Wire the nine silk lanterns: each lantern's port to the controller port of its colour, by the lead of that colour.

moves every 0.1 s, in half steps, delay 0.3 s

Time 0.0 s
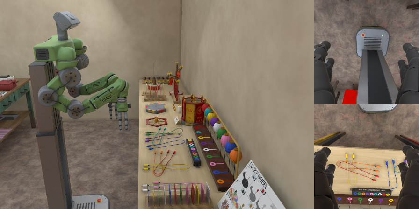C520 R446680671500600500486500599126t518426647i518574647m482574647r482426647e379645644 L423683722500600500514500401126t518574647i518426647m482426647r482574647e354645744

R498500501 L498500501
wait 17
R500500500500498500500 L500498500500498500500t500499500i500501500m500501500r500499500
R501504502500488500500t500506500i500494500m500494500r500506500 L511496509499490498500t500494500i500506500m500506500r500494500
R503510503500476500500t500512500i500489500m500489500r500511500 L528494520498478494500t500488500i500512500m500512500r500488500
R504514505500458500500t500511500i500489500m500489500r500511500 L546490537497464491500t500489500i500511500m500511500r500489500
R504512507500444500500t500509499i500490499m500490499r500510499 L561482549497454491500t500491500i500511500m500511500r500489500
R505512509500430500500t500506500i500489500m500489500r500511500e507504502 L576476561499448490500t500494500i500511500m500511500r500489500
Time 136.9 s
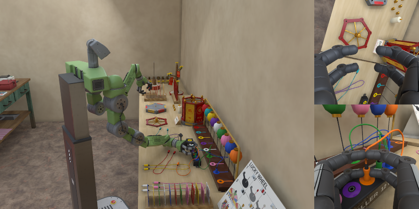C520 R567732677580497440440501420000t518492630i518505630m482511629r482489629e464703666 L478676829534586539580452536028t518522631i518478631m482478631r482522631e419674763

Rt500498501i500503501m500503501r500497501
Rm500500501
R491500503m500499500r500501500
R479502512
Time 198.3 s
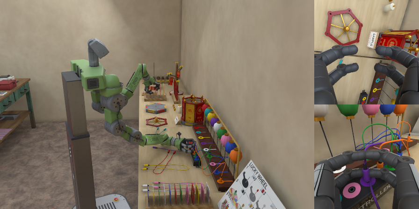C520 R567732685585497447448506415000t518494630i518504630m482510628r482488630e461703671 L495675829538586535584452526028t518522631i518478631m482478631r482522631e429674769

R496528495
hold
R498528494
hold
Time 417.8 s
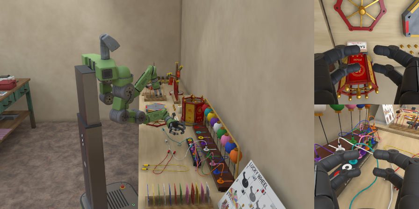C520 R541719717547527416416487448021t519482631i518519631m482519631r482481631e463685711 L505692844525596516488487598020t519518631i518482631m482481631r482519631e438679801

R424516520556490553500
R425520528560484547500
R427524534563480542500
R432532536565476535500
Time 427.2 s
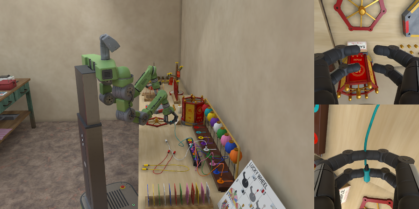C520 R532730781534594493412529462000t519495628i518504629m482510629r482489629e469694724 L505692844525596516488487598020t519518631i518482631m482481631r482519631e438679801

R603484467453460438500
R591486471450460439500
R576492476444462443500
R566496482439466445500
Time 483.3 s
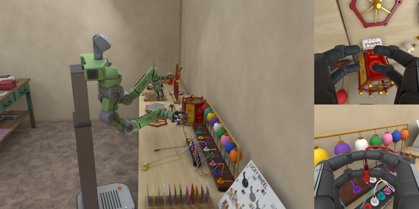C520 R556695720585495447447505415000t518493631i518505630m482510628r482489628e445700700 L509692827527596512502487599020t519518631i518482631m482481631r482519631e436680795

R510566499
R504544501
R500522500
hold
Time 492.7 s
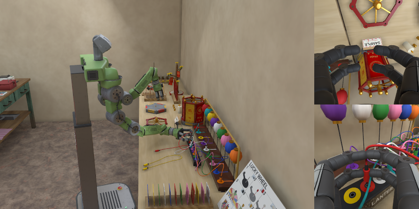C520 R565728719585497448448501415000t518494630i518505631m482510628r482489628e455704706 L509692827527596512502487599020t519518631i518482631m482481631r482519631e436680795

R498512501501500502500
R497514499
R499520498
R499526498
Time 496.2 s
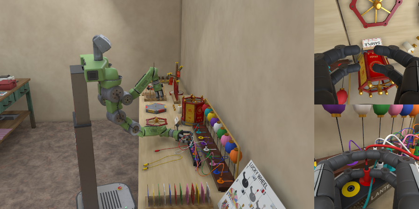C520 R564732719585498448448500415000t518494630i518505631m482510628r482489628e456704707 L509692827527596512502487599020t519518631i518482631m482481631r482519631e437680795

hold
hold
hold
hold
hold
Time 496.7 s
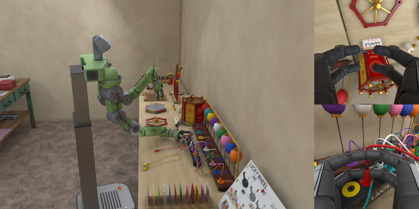C520 R564732719585497448448500415000t518494630i518505631m482510629r482489628e456704707 L509692827527596512502487599020t519518631i518482631m482481631r482519631e437680795

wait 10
R499500498
hold
hold
hold
R499498498
hold
hold
hold
hold
hold
hold
hold
hold
Rt501517485i500472474m500473480r500526481
Rt501504495i500491490m500489494r500511494
Rt500491500i500510498m500505501r500496501
Rt500488500i500514499m500508502r500492502
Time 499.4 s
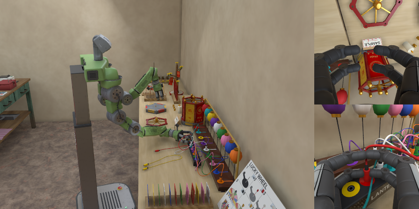C520 R564732719585498448448500415000t518494630i518505631m482510629r482489628e456704707 L509692827527596512502487599020t519518631i518482631m482481631r482519631e436680795

Rt500487502i500515501m500509502r500492502
Rt500494501i500508501m500507501
Rt500499500m500502500r500498500
R496500499i500499500
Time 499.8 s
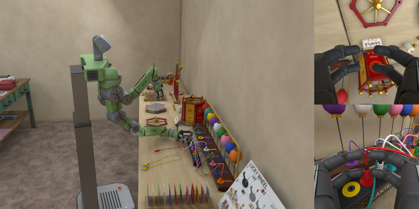C520 R565732720585497448448500415014t518484630i518514630m482516630r482484630e456704707 L509692827527596512502487599020t519518631i518482631m482481631r482519631e436680795

R487500505t500501500m500499500r500501500
R476500510
R463496521
R453492529
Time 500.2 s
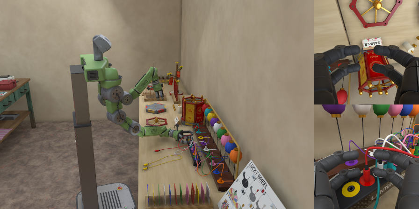C520 R565732719585497448448500415022t518481630i518519630m482519630r482481631e456704707 L509692827527596512502487599020t519518631i518482631m482481631r482519631e436680795

R447482531
R450472528
R457462523
R469454519
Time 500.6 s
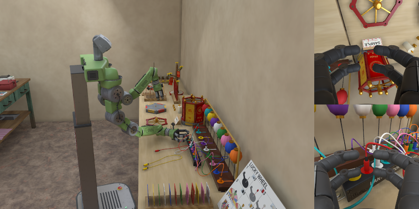C520 R556731725585498448448500415021t518481631i518518630m482519630r482481631e452705707 L509692827527596512502487599020t519518631i518482631m482481631r482519631e436680795

R480464511
hold
hold
hold
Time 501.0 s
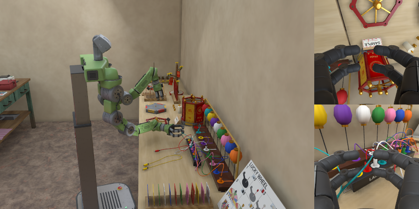C520 R548723730585498448448500415021t518481631i518518630m482519630r482481631e446705705 L509692827527596512502487599020t519518631i518482631m482481631r482519631e437680795

hold
hold
R499498498
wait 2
R498488488508504499500 L495514485501506502500
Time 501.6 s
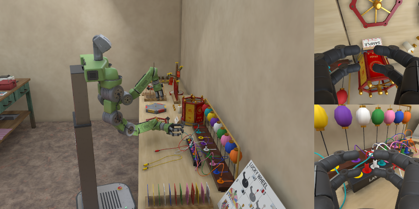C520 R547722730585497448448500415021t518481631i518518630m482519630r482481631e446705705 L509692827527596512502487599020t519518631i518482631m482481631r482519631e437680795

R498476475519510500500e499500498 L489530468501514504500e481514481
R495470460532520500500e506492498 L485540450504530507500
R494470445544528500500e506494500 L484544436508548512500e462498469
R494468434556534498500e508500499 L482550422509562514500e456488464
R494468428564538497500 L478552410508570516500
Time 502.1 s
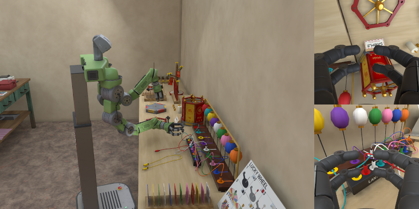C520 R547720727583501445445506417021t518481631i518518630m482519630r482481631e445705704 L508695824526596511507486599020t519518631i518482631m482481631r482519631e435681793

R490468427565542499500 L476550407508576516500
R489470430565546499500 L476550407507576514500
R488470434563548498500 L476550407506576513500
R487470439562548496500 L477548408504576511500
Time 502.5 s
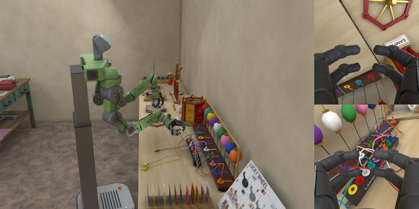C520 R546714714569525432428535440021t518481631i518518630m482519630r482481631e448704703 L504706808520598507549484586020t519518631i518482631m482481631r482519631e426681786

R489468444562550496500 L477548408504576511500
R491468450562548496500 L478548412503576509500
R496468457562548496500 L477548415503578509500
R502470461562546496500 L478548417503576509500
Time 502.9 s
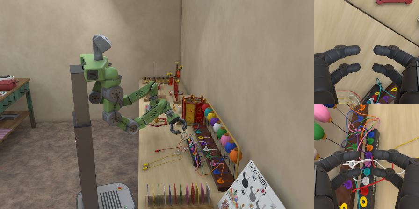C520 R543709700546557432416553488021t518481631i518518630m482519630r482481631e454699702 L500717788513599503589487544020t519518631i518482631m482481631r482519631e420683780

R509468465563544493500 L479548420503576509500
R515468470564540491500 L480544431501572508500
R522466478564534489500 L488526458499544504500
R524466483559528486500 L495508485498514501500
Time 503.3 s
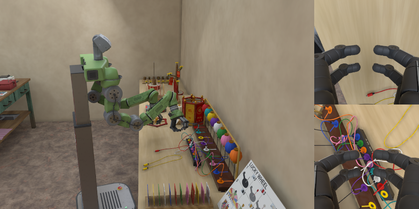C520 R542703691527584453423548542021t518481631i518518630m482519630r482481631e463691697 L495727769506600501599494488020t519518631i518482631m482481631r482519631e417685776

R521464488545518489500
R514464493529508492500
R508476497513504495500
Re482474496
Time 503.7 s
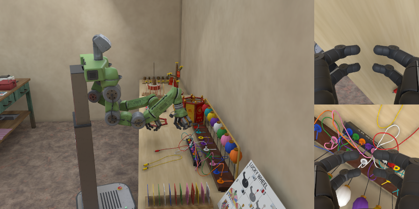C520 R546698687525596484440528575021t518481631i518518630m482519630r482481631e469682688 L493734759502600500589498455020t519518631i518482631m482481631r482519631e417686774

Re479478501
R496498501
Re479478501
Re479478501
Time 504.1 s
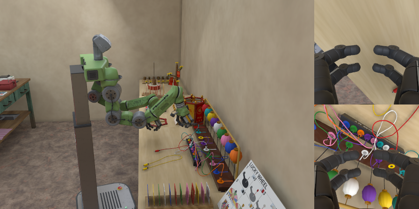C520 R550692686529596500446516583021t518481631i518518630m482519630r482481631e471680685 L493734759502600500589498455020t519518631i518482631m482481631r482519631e417686775

Re479478501
Re479478501
R497498503
Re479478501
Re479478501
Re480478498
Re480478498
hold
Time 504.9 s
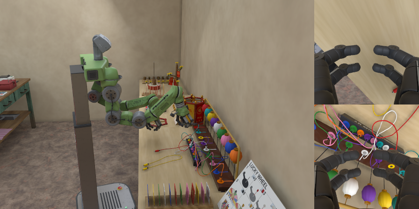C520 R550692686529596500446516583021t518481631i518518630m482519630r482481631e471680685 L493734759502600499589498455020t519518631i518482631m482481631r482519631e417686775

hold
B501500497
B502500486
L498498501 B505500472
R498500501502500499500 B507500457
B509500445
R499500498 B511500436
B513500430
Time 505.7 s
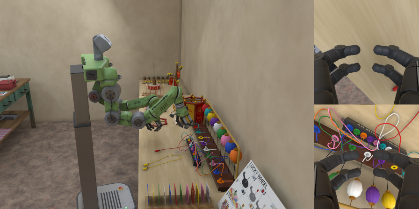C520 R549692680529596499450516585021t518481631i518518630m482519630r482481631e470680682 L495734756502600499588498452020t519518631i518482631m482481631r482519631e420686774

B513499427
B512499428
B511499432
B510500439
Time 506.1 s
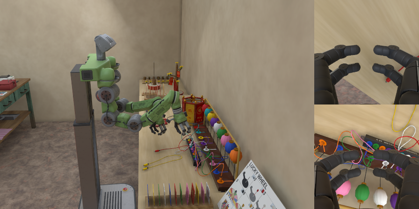C520 R542692654529596494466516593021t518481631i518518630m482519630r482481631e465680670 L504734738502600499577498437020t519518631i518482631m482481631r482519631e433686770

B509500449
B506500462
B504500477
hold
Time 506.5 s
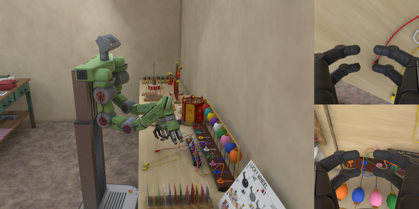C520 R530693626527596489486515598021t518481631i518518630m482519630r482481631e457680658 L509734716502600499563498422020t519518631i518482631m482481631r482519631e446686762

hold
L497498503500502500500 B500500500
L493500498500508500500
L491506492501516502500
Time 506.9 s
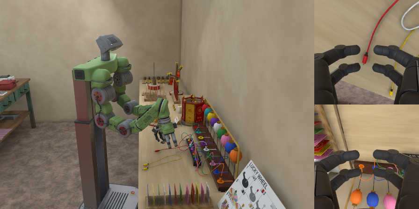C520 R523693616526596487493515599021t518481631i518518630m482519630r482481631e454680654 L510734708502600499557498418020t519518631i518482631m482481631r482519631e451686758

L485520488503522501500
L481530488503526501500
L484530491501520502500
L492522496500512500500
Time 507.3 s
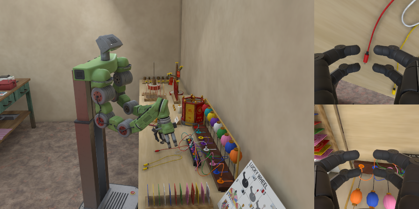C520 R523692617526596487493516599021t518481631i518518630m482519630r482481631e454680654 L509734707501600499551499414020t519518631i518482631m482481631r482519631e451685758

L496512499
hold
L499500503
hold
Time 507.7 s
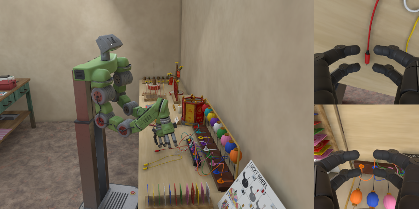C520 R523693616526596487493516599021t518481631i518518630m482519630r482481631e454680654 L506740705500600500539500408020t519518631i518482631m482481631r482519631e450687757

L499502503
L497518499498500501500
L497534497498502501500
L499536496
L499532498500500500500
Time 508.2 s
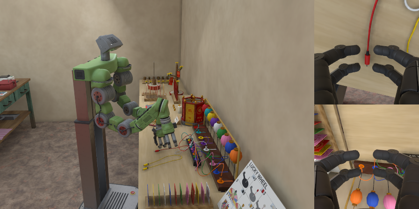C520 R523693616526596487493516599021t518481631i518518630m482519630r482481631e454680654 L506741705500600500538500408020t519518631i518482631m482481631r482519631e450688758

L498526501
L497520503
hold
hold
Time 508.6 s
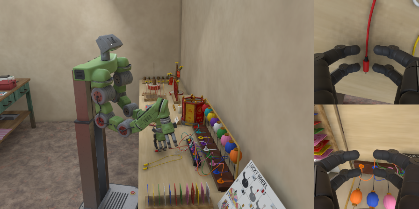C520 R523693616526596487493516599021t518481631i518518630m482519630r482481631e454680654 L506748704500600500537500407020t519518631i518482631m482481631r482519631e450691757

hold
Lt499498500i500503500m500503500r500497500
Lt499496500i500505500m500505500r500495500
Li500505500m500505500r500495500
Lt500496500i500505500m500505500r500495500
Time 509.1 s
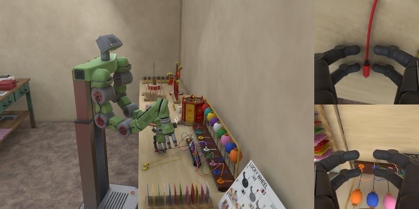C520 R523693616526596487493516599021t518481631i518518630m482519630r482481631e454680654 L506751704500600500538500407020t519518631i518482631m482482631r482519631e450692758

Li500505500m500505500r500495500
Lt500497500i500505500m500501500r500499500
Lt500497500i500505500
Lt500496500i500505500
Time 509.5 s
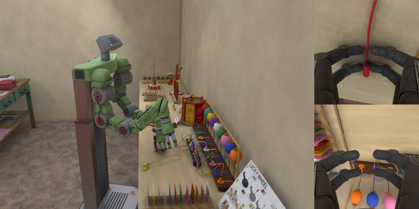C520 R523693616526596487493516599021t518481631i518518630m482519630r482481631e454680654 L506751704500600500538500407009t518513631i518488631m482487631r482513631e450692758

Lt500496500i500505500
Lt500496500i500505500
Lt500496500i500506500
Lt500496497i500508495m500508496r500492496
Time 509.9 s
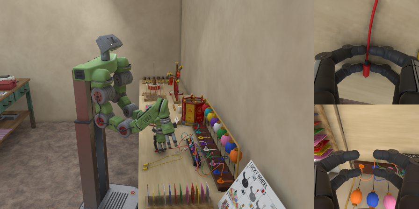C520 R523693616526596487493516599021t518481631i518518630m482519630r482481631e454680654 L506751704500600500538500407001t518510631i518493631m482487631r482513631e450692758

Lt500486489i500521483m500521486r500478486
Lt500478481i500531470m500531474r500469474
Lt500477480i500533468m500532471r500467471
Lt501480483i500530472m500532473
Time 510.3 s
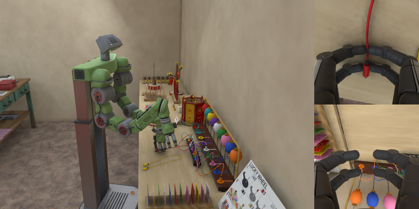C520 R523692616526596487493516599021t518481631i518518630m482519630r482481631e454680654 L506751704500600500538500407000t518509631i518494631m482488630r482512630e450692758

Lt501481484m500531474r500468473
hold
hold
hold
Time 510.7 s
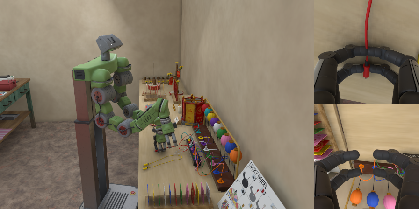C520 R523693616526596487493516599021t518481631i518518630m482519630r482481631e454680654 L506751704500600500538500407000t519505628i518497628m482490628r482511629e450692758

Lt500480483
Lm500532474
hold
Li500531471
hold
L499494503
L501486502
L498474501
L498462501
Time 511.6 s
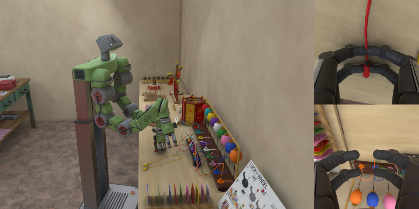C520 R523693616526596487493516599021t518481631i518518630m482519630r482481631e454680654 L506751704500600500538500407000t519505628i518496629m482490628r482511629e450692758

L499450503
L499448503
L498464501
hold
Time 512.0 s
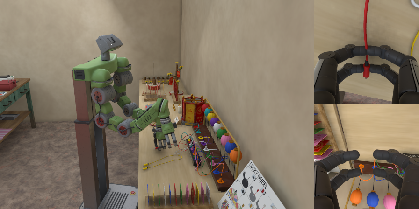C520 R523693616526596487493516599021t518481631i518518630m482519630r482481631e454680654 L506744704500600500538500407000t519505628i518496629m482490628r482511629e450690757

hold
hold
L502476506
L507452508499498498500
L526436514502492487500
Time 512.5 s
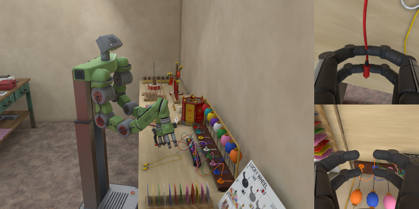C520 R523693616526596487493516599021t518481631i518518630m482519630r482481631e454680654 L506739704500600500538500407000t519505628i518496629m482490628r482511629e450687757

L548432524504486473500
L576434535505484465500e506498500
L595442548507486458500
L604454557506488456500
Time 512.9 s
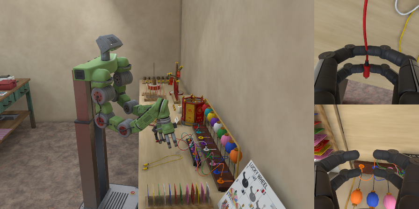C520 R523693616526596487493516599021t518481631i518518630m482519630r482481631e454680654 L509730706504600500540499408000t519505628i518496629m482490628r482511629e451684757

L607464565506488456500
L607472571508488457500
L605478578510490456500
L599484585512490456500
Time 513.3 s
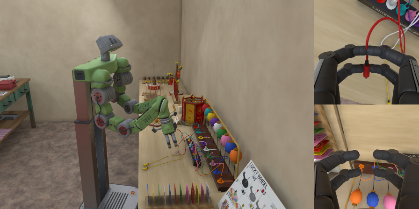C520 R523692616526596487493516599021t518481631i518518630m482519630r482481631e454680654 L528718715532595506548489413000t519505628i518496629m482490628r482511629e452684758

L594488590512490456500
L588492597515492457500
L583496600519492457500
L576498605523494456500
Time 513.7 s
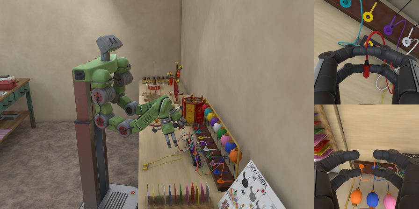C520 R523692616526596487493516599021t518481631i518518630m482519630r482481631e454680654 L551713732557580516550481416000t519505628i518496629m482490628r482511629e453689760

L570502611526496457500
L562508618529496456500
L554514621536498456500
L540524617542500456500
